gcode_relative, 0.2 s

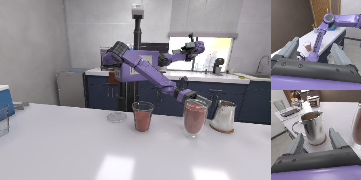R 695 25 1025, 95 26 -19, 26 -97 -1, 74. L 407 117 1283, 15 -99 -7, -91 -11 -40, 94. Camera 1051 -540 1259, -85 45 -28, 46 89 3

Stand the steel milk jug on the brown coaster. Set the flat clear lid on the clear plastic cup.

T1 G91 G1 X-31.7 Y-30.2 Z2.7 A-0.7 B2.9 C-2.9 S64.0
T2 G91 G1 X1.6 Y-5.2 Z-3.2 A0.3 B0.6 C0.5 S72.0
